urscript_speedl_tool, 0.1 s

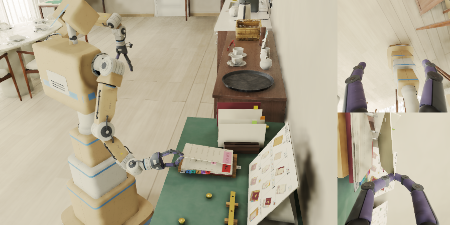R 6 901 1198, 97 -24 -3, -24 -97 10, 0, tips 0 -5 144, 0 6 146. L -332 703 1915, 0 100 0, 74 0 -68, 126, tips 0 75 146, 0 -74 147. Base. Camera 1007, -3 48 88, 100 6 0

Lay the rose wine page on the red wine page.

speedl(in_tool([0.000, -0.011, -0.003, -0.41, -0.04, -0.02]), a=5) # right
rq_move(255) # right
set_thumb([0.000, 0.000, 0.000]) # right
set_index([0.000, -0.013, -0.015]) # right
speedl(in_tool([-0.005, -0.001, -0.002, 0.00, 0.00, 0.00]), a=5) # left
rq_move(0) # left
set_thumb([0.000, 0.000, 0.000]) # left
set_index([0.000, 0.000, 0.000]) # left
set_base([0.000, 0.000, 0.00])
